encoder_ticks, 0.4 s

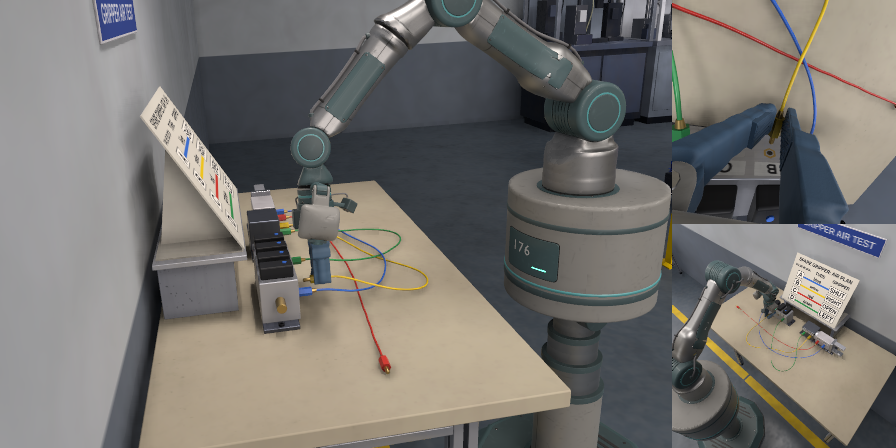R joints 11 49 90 18 42 -6, 649 -64 54, 6 20 -98, 30 93 21, 12. Torso joints 207. Base. Camera 1142 928 554, -44 -83 -33, -87 48 -4
2169,2601,3066,2252,2523,1980,12,207,0,0,2048

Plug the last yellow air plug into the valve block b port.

2168,2602,3062,2253,2524,1980,0,207,0,0,2048
